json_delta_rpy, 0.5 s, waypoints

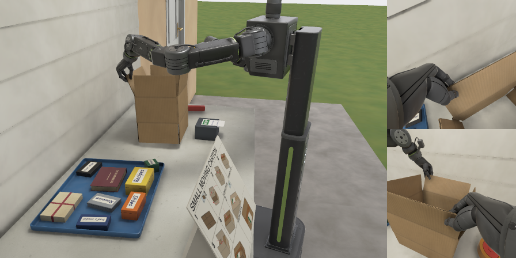R 470 -30 322, -7 62 -78, 96 25 11, 0, tips 13 33 104, 18 43 106, 5 43 106, -10 44 102, -23 38 91. L 647 235 323, -7 -37 -93, -95 -25 18, 0, tips 13 -31 103, 17 -41 104, 2 -40 104, -10 -39 102, -24 -40 92. Base. Camera -266 1553 746, 37 -84 -40, -91 -41 1

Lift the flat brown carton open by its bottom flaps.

{"right": {"position": {"x": -0.1, "y": 0.0, "z": -0.1}, "rotation": {"roll": 0.2, "pitch": 0.3, "yaw": 0.3}, "grip": 0.06, "thumb": {"thumb_x": -0.1, "thumb_y": -4.7, "thumb_z": 0.2}, "index": {"index_x": -0.1, "index_y": 4.5, "index_z": 0.5}, "middle": {"middle_x": 0.9, "middle_y": 4.7, "middle_z": 0.5}, "ring": {"ring_x": -0.1, "ring_y": 4.8, "ring_z": 0.5}, "little": {"little_x": 0.0, "little_y": 2.7, "little_z": -0.3}}, "left": {"position": {"x": 0.0, "y": -0.3, "z": 0.0}, "rotation": {"roll": 0.1, "pitch": 0.0, "yaw": 0.0}, "grip": 0.06, "thumb": {"thumb_x": 0.0, "thumb_y": 4.2, "thumb_z": 0.3}, "index": {"index_x": 0.1, "index_y": -4.8, "index_z": 0.3}, "middle": {"middle_x": -0.6, "middle_y": -4.4, "middle_z": 0.2}, "ring": {"ring_x": -0.3, "ring_y": -4.5, "ring_z": -0.3}, "little": {"little_x": 0.1, "little_y": -4.4, "little_z": 0.0}}, "base": {"forward": 0.0, "left": 0.1, "turn_left": 0.0}}
